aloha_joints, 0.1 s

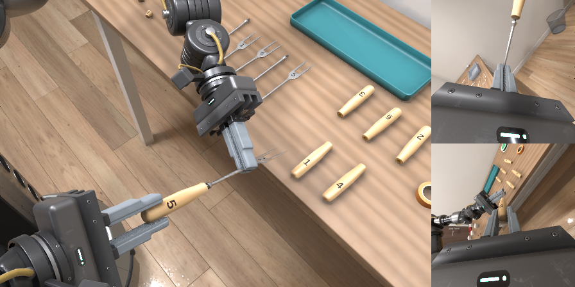R joints 79 -22 -49 62 -66 -7 109, 462 335 225, -12 87 -47, 72 -25 -65, 19. L joints 43 110 -86 130 29 -2 -158, 434 493 141, 93 -28 -23, -34 -49 -80, 3. Torso joints 655. Camera 673 309 664, -47 27 -84, 56 82 -5
[0.744, 1.917, -1.507, 2.272, 0.515, -0.038, -2.765, 0.03, 1.386, -0.379, -0.852, 1.086, -1.159, -0.118, 1.896, 0.17, 0.655]

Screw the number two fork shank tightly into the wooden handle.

[0.738, 1.927, -1.476, 2.265, 0.470, -0.015, -2.732, 0.00, 1.390, -0.370, -0.875, 1.100, -1.138, -0.107, 1.814, 0.00, 0.655]
